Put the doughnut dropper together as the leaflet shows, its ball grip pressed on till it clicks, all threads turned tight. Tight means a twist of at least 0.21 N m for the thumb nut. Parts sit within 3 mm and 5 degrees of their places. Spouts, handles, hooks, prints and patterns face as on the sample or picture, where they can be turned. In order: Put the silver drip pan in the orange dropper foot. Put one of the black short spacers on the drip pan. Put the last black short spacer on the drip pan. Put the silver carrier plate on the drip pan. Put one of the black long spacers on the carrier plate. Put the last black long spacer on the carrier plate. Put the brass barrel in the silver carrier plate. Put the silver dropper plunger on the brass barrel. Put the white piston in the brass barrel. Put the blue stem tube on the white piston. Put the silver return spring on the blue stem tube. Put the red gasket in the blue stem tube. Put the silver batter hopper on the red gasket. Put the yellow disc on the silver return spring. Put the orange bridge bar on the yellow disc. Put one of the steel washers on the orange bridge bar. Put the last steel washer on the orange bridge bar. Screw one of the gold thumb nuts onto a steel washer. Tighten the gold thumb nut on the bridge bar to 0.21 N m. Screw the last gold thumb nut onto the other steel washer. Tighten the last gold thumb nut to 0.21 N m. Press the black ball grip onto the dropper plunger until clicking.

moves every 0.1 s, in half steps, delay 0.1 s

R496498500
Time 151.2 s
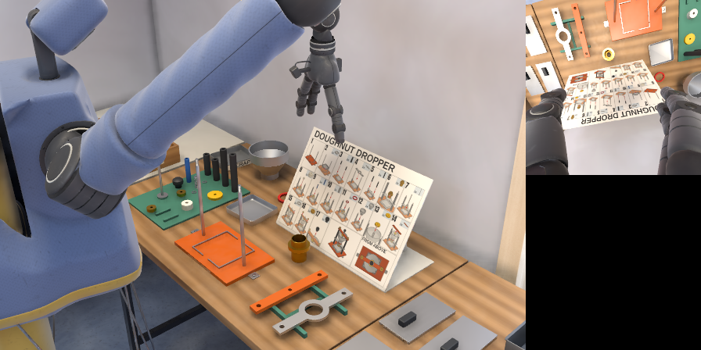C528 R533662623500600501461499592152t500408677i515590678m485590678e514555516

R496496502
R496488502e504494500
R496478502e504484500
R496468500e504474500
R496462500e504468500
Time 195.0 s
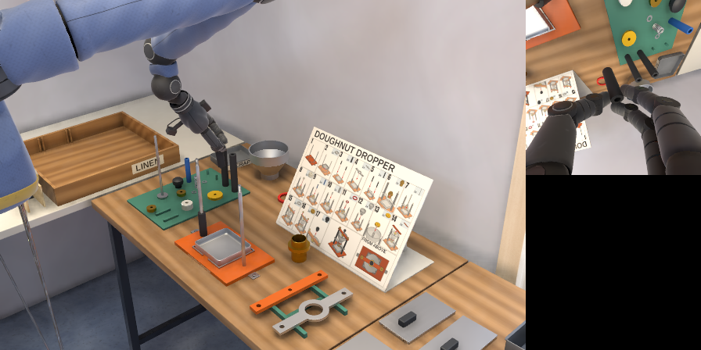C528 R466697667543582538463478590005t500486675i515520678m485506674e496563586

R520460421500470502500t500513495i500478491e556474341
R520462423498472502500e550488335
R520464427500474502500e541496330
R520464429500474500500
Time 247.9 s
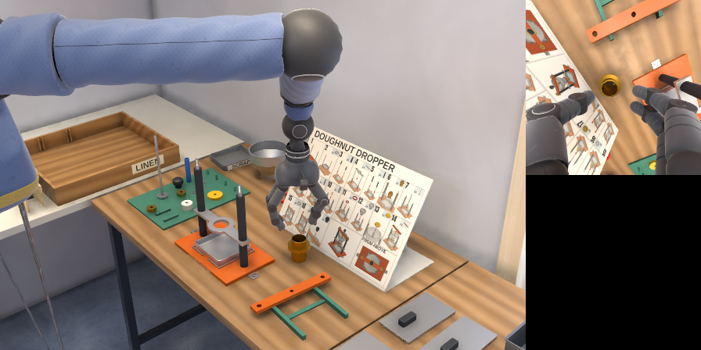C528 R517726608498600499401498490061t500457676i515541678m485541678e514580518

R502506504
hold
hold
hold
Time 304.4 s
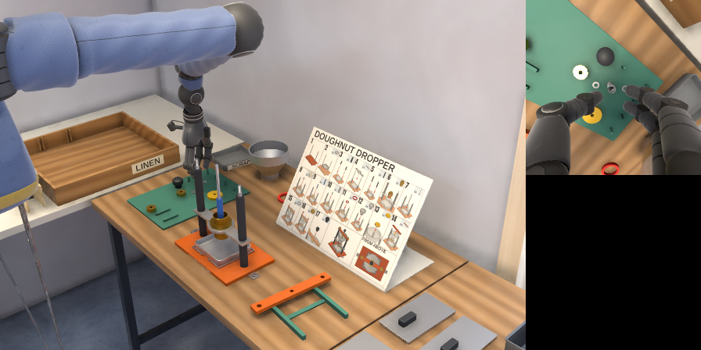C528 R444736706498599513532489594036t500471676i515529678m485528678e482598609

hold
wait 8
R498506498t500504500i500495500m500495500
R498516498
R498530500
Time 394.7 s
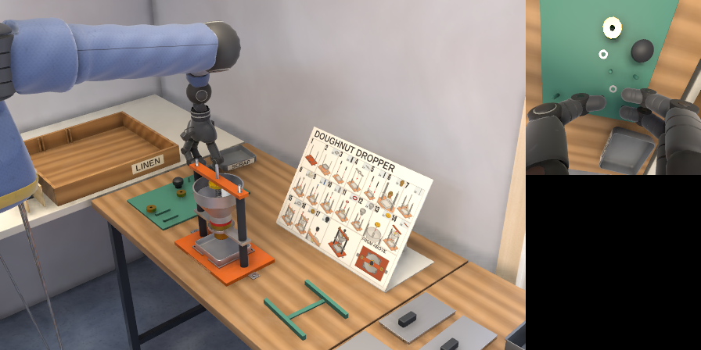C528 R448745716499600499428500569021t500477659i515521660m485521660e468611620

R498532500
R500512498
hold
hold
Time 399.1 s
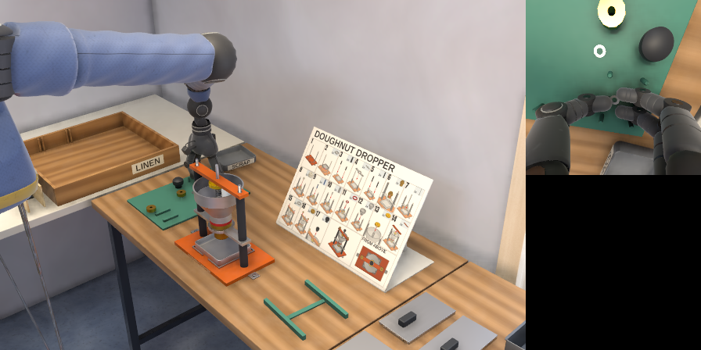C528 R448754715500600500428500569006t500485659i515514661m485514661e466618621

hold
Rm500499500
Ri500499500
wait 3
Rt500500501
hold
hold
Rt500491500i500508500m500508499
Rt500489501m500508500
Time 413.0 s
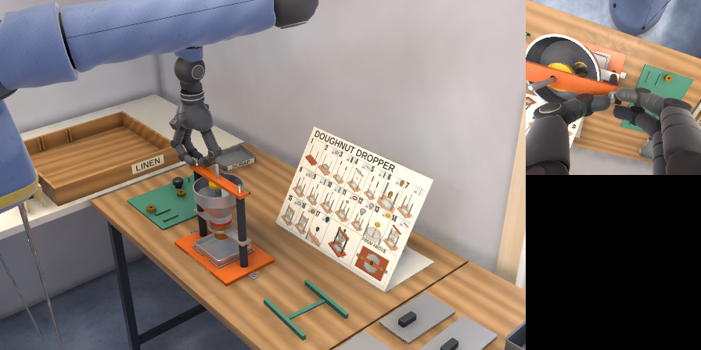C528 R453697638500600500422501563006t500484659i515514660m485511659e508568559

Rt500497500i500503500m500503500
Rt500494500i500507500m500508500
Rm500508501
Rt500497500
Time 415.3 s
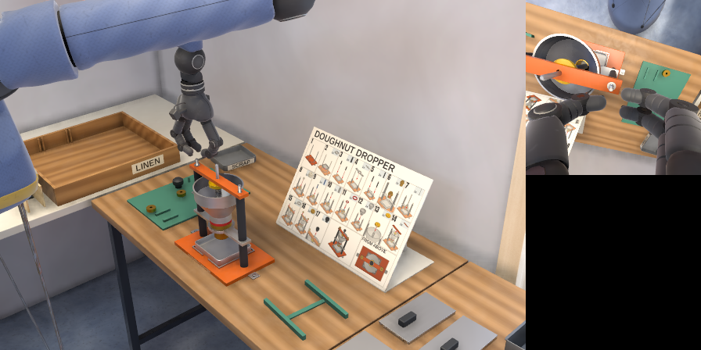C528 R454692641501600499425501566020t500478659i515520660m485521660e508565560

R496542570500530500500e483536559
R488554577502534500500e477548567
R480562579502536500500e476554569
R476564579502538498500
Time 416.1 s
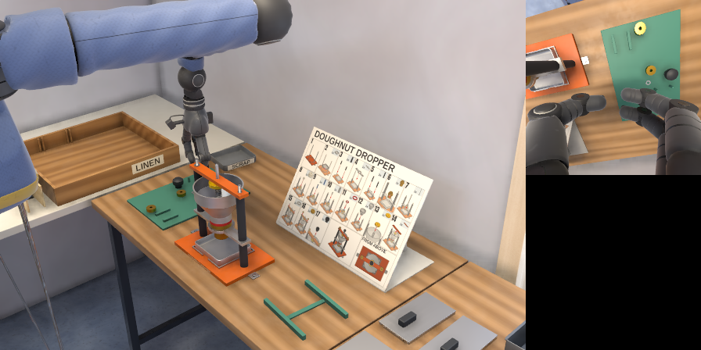C528 R449717674499600498467501594020t500478659i515521660m485521660e497585588

R474570575502536498500e453564564
R474570577502538500500e451564561
R474576573504536500500e449572557
R477580565504530498500e450570547
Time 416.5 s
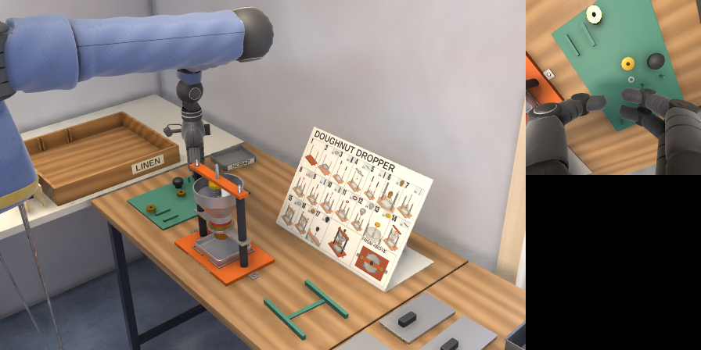C528 R444732690499600499494501600020t500478659i515521660m485521660e487599602

R484576543502520498500
R491566522502512498500
R496550508
R498530502
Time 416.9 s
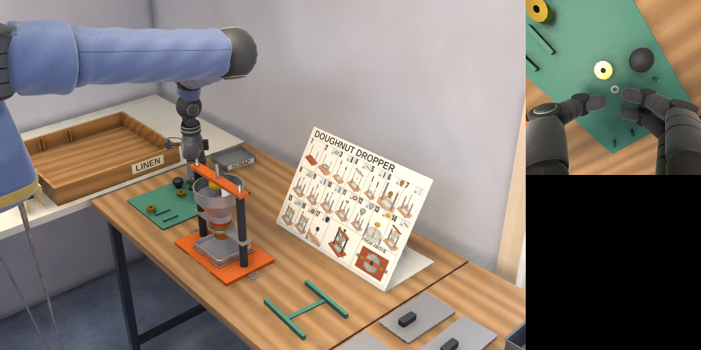C528 R442748698500600499507501600020t500478659i515521660m485521660e478612610

R498512498
R498502498502500500500
hold
hold
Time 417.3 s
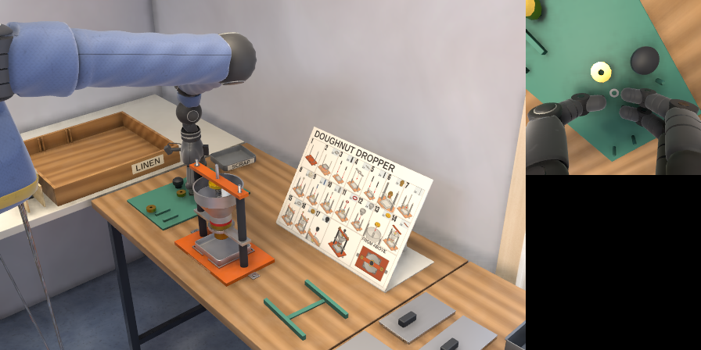C528 R442751698500600500507500600020t500478659i515521660m485521660e477615610

hold
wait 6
R496504502
R494512502
R496514500
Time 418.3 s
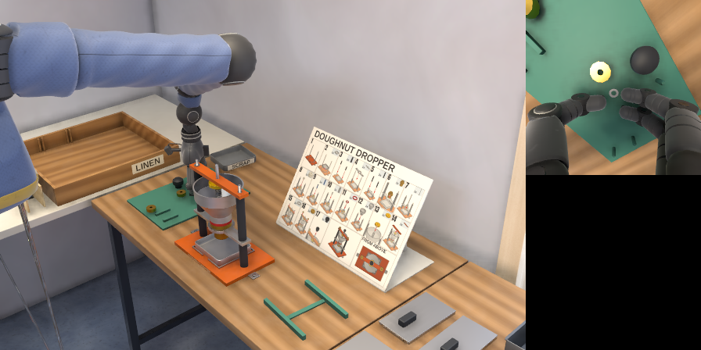C528 R442752698500600500507500600020t500478659i515521660m485521660e477615610

R498512500
R498506500
hold
Ri500501500
hold
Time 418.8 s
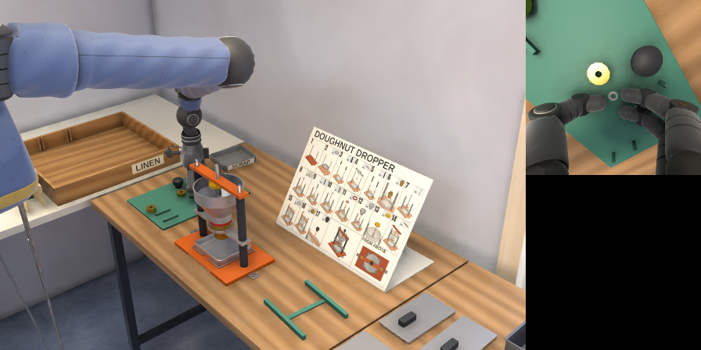C528 R442754698500600500507500600020t500478658i515521660m485521660e476617610

hold
Rt500505500i500495500m500496500
hold
Rm500495500
Rt500503500i500495500m500496500
Rm500496501
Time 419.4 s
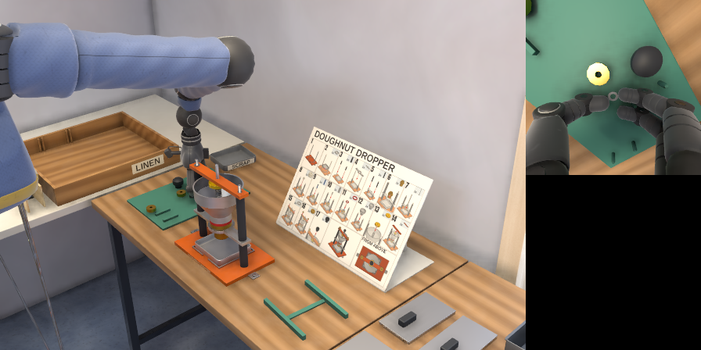C528 R442754698500600500507500600011t500483658i515516660m485516659e476617610

Rt500503501
Rt500504497i500496498m500496498
Rt500510493i500492495m500493495
Rt500510493i500490494m500492495
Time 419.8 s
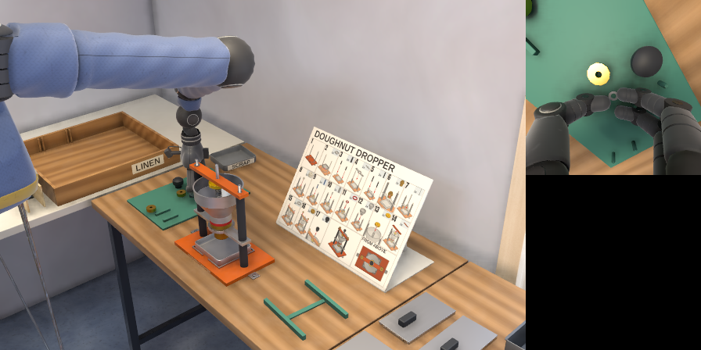C528 R442754698500600500507500600007t500484658i515514660m485512659e476617610

Ri500489495
Rt500509496i500489496m500497500
Rt500508496i500490496m500500501
Rt500506497i500491497m500502502
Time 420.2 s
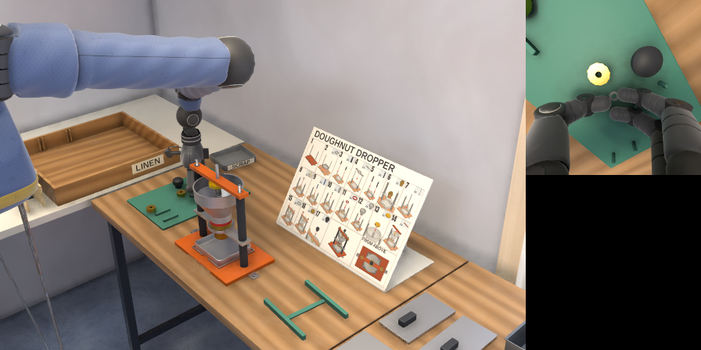C528 R442754698500600500507500600003t500485658i515515660m485506656e476617610

R498496500t500504498i500493497m500503502
R498488498t500502499i500494498m500504502
R502470494t500501499i500495498m500504502e508480498
R507450484i500496498m500504502e521466487
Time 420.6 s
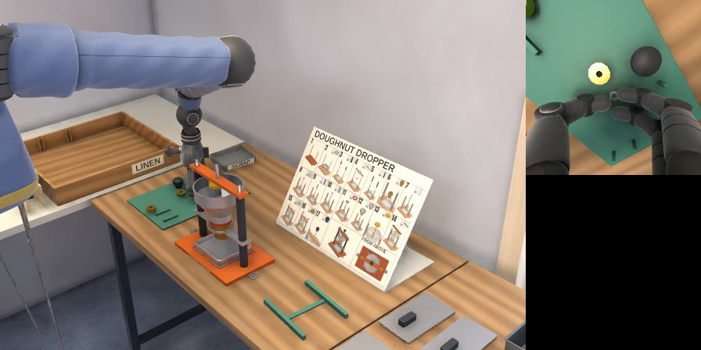C528 R442753698500600500507500600004t500485658i515515661m485509658e477617610

R516434469t500500499e535460472
R526426451e546456458
R535424438t500502499i500496498e551450447
R537426434t500503499i500496498m500499499
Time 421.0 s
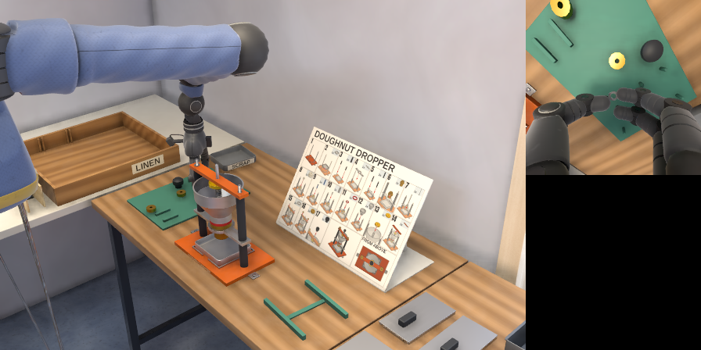C528 R446739690500600501507499600007t500484658i515514660m485512659e484608603

R539428432t500504498i500495497m500498499
R540430428
R540430428t500505498e544454430
R540432428m500499500e540452430
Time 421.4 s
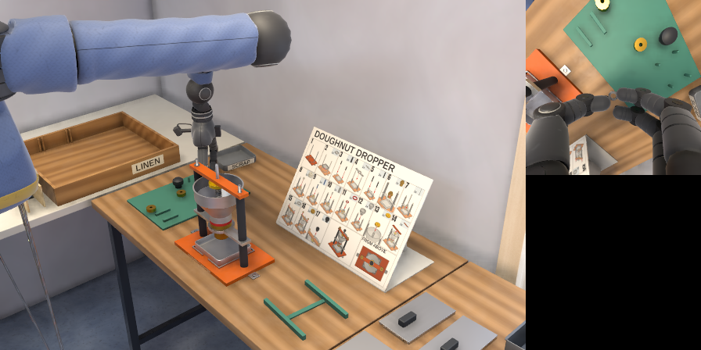C528 R455724675500600501507499600006t500484658i515514660m485510658e496597588

R540430428e538454426
R538432426t500504498e536458422
R540434426t500503498e534456420
R540436426t500502499i500495498m500501501
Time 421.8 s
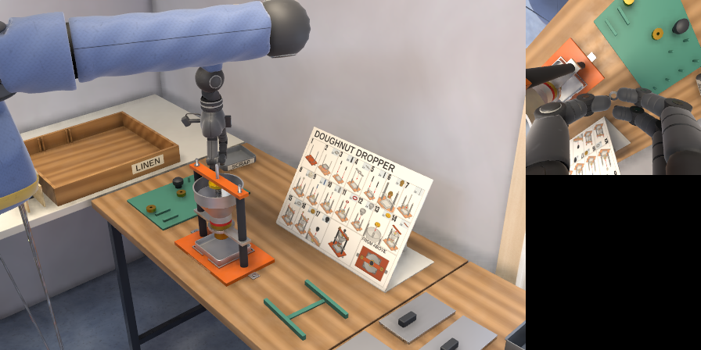C528 R464710659500600501507499600005t500485658i515514660m485510658e505587571

R540440422e522426423
R540448416e518428421
R537454410t500502499e519452405
R535464404i500496498m500501500
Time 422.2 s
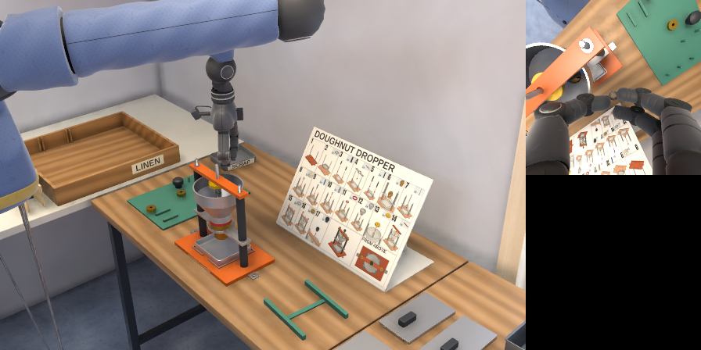C528 R473698642500600501507499600005t500484659i515514660m485510659e510573553

R535470404498500500500t500501499
R533472402
R529476402m500501500e506488392
R527480402t500502499e501488396
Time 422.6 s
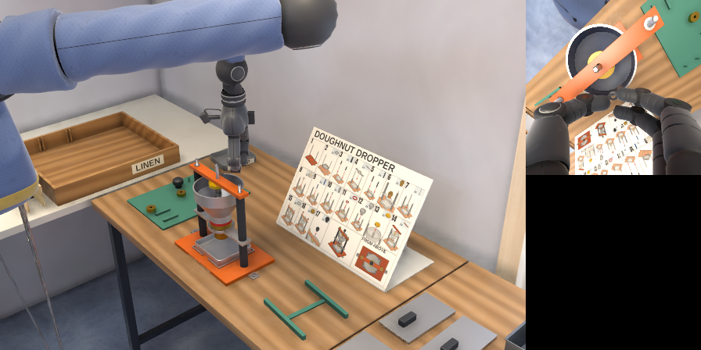C528 R480692621500600501507499600006t500484659i515514660m485511659e513569529

R523484411t500503499
R520490423i500496498m500499499
R513496443t500503498
R508496464m500499500
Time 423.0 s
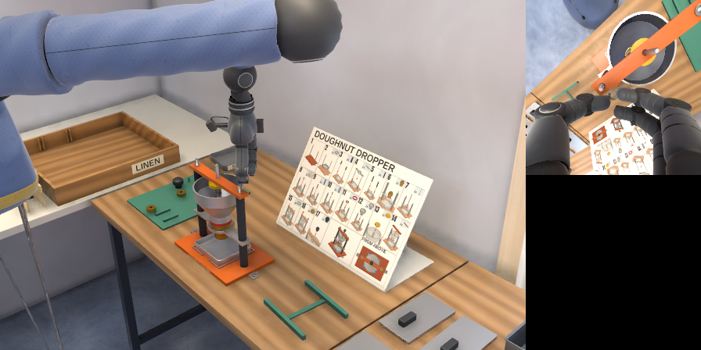C528 R485690603500600501507499600006t500484659i515514660m485511659e513568508

R503496482
hold
hold
R496498500
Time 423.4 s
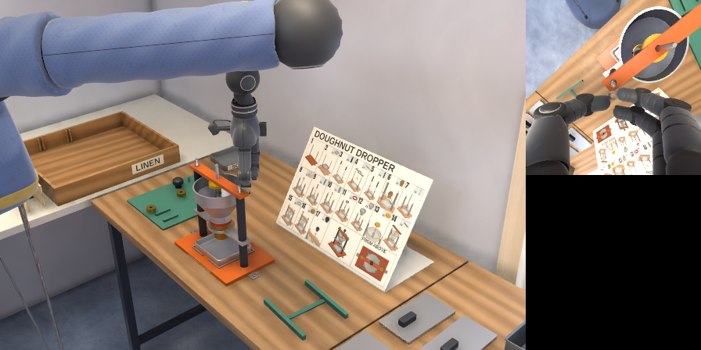C528 R486690599500600500507500600006t500484659i515514660m485511659e512568502

hold
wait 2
Rt500503499
hold
hold
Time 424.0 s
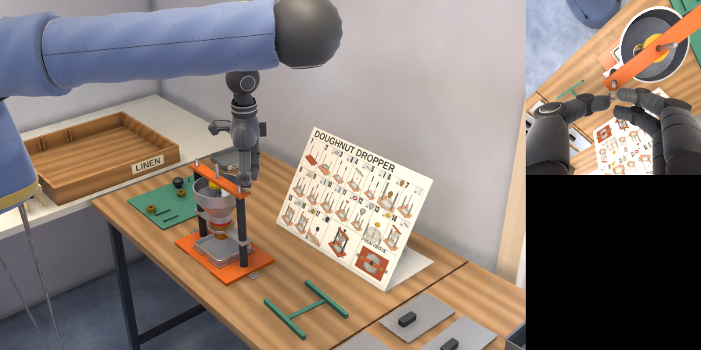C528 R486690599500600500507500600006t500484659i515514660m485511659e512568502

hold
Rt500502498
Ri500497499m500501500
hold
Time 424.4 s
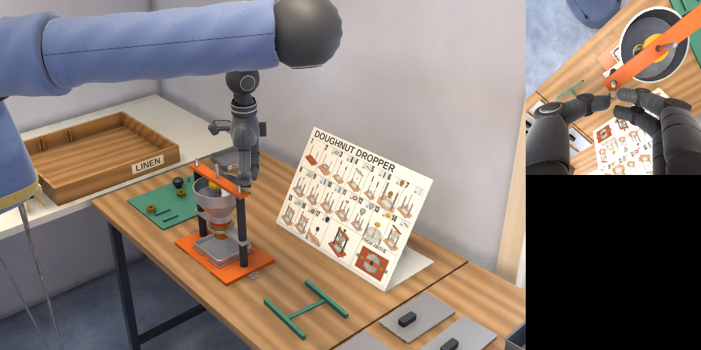C528 R486690599500600500507500600006t500484659i515514660m485511659e513568502

Rt500502499
Rt500503499i500496498
Rm500499500
hold
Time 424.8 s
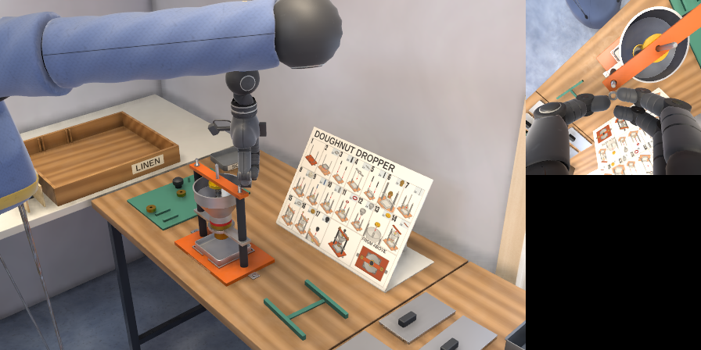C528 R486690599500600500507500600006t500484659i515514661m485511659e513568502

hold
hold
R492496498
R486496499502500500500m500501500
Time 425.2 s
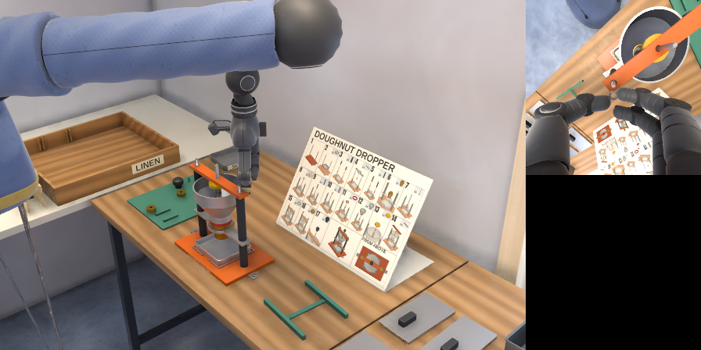C528 R486690599500600500507500600006t500484659i515514661m485511659e513568502

R478494499504500502500t500502499
R476496499506500502500
R484500501
R490504501502500502500
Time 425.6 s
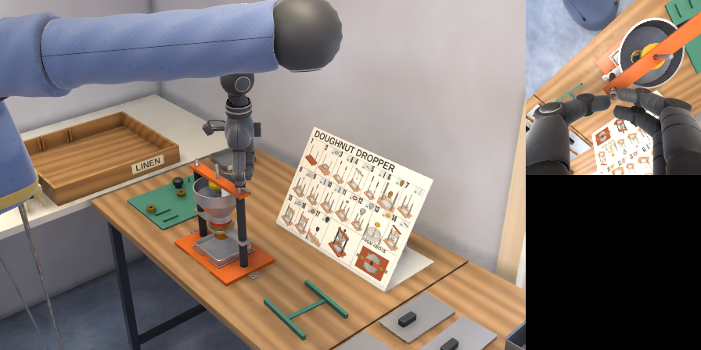C528 R483690599499600503507497600006t500484659i515514661m485511659e512569500

hold
hold
hold
hold
hold
